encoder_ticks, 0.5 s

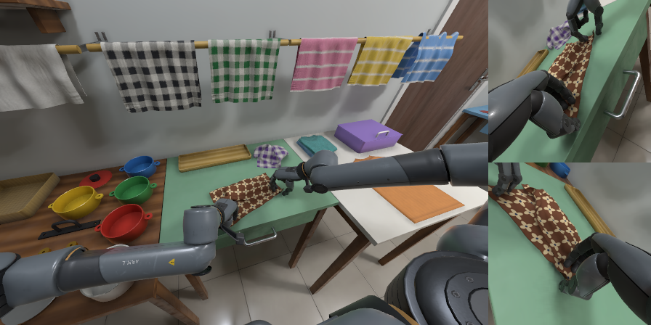R joints 86 98 -117 125 74 -13 15, 512 -296 798, 4 4 -100, 81 58 6, 24, tips 16 26 124, 25 67 124, 6 67 125, -13 40 67. L joints 57 43 -84 128 20 -69 75, 433 -69 797, 6 -3 -100, -84 54 -6, 27, tips 16 -26 123, 25 -69 125, 6 -69 124, -13 -40 67. Torso joints 554. Base. Head -17 40. Camera 130 -25 1319, 73 -23 -64, -30 -95 0
3024,3168,718,3468,2885,1899,2218,24,16,26,124,25,67,124,6,67,125,-13,40,67,2701,2534,1094,3505,2274,1257,2898,27,16,-26,123,25,-69,125,6,-69,124,-13,-40,67,554,0,0,2048,1851,2503

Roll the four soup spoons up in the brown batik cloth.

3020,3163,717,3462,2885,1905,2218,20,17,29,122,25,67,125,6,64,124,-13,40,67,2700,2531,1092,3499,2271,1261,2898,8,18,-37,120,25,-61,123,6,-62,123,-13,-40,62,554,0,0,2048,1851,2504
